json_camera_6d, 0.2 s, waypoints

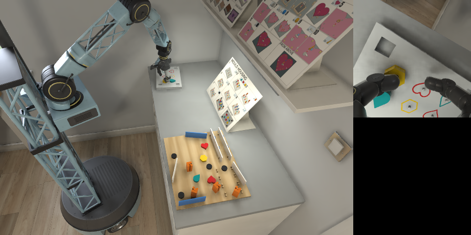R -106 -306 1592, -7 62 78, -56 -67 49, 41, tips 0 -33 158, 30 125 157, 0 31 160, -30 125 157. Camera 966, 1 -70 -71
{"arm": {"position": [-0.106, -0.306, 1.592], "rotation": [-0.826, 0.399, -0.398, -0.558, -0.672, 0.487], "gripper": 0.041, "thumb": [0.000, -0.033, 0.158], "index": [0.030, 0.125, 0.157], "middle": [0.000, 0.031, 0.160], "ring": [-0.030, 0.125, 0.157]}}

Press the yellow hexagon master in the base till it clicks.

{"arm": {"position": [-0.106, -0.300, 1.599], "rotation": [-0.826, 0.399, -0.397, -0.558, -0.673, 0.485], "gripper": 0.041, "thumb": [0.000, -0.033, 0.158], "index": [0.030, 0.124, 0.157], "middle": [0.000, 0.031, 0.160], "ring": [-0.030, 0.125, 0.157]}}
